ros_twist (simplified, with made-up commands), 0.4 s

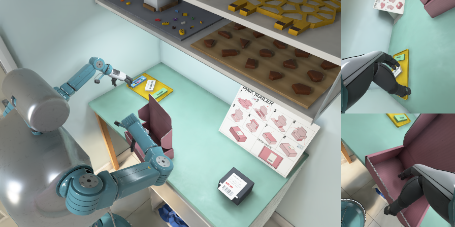R 425 34 872, -32 -4 -95, 94 14 -32, 96, tips 12 -8 123, 21 104 125, 6 105 126. L 610 418 938, 21 23 -95, -72 70 1, 72, tips 15 -3 124, 21 -90 126, 4 -90 125. Base. Camera 4 -687 1962, 46 51 -73, 73 -69 -3

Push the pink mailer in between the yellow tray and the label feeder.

right_twist: {linear: {x: -0.064, y: 0.002, z: 0.092}, angular: {x: -0.02, y: -0.52, z: 0.77}}
right_gripper: {position: 0.096}
right_thumb: {thumb_x: 0.004, thumb_y: 0.002, thumb_z: 0.001}
right_index: {index_x: 0.001, index_y: -0.008, index_z: 0.002}
right_middle: {middle_x: 0.001, middle_y: -0.006, middle_z: -0.002}
left_twist: {linear: {x: 0.000, y: 0.000, z: 0.000}, angular: {x: 0.00, y: 0.00, z: 0.00}}
left_gripper: {position: 0.072}
left_thumb: {thumb_x: 0.000, thumb_y: 0.000, thumb_z: 0.000}
left_index: {index_x: 0.000, index_y: 0.000, index_z: 0.000}
left_middle: {middle_x: 0.000, middle_y: 0.000, middle_z: 0.000}
cmd_vel: {linear: {x: 0.000, y: 0.000}, angular: {z: 0.000}}
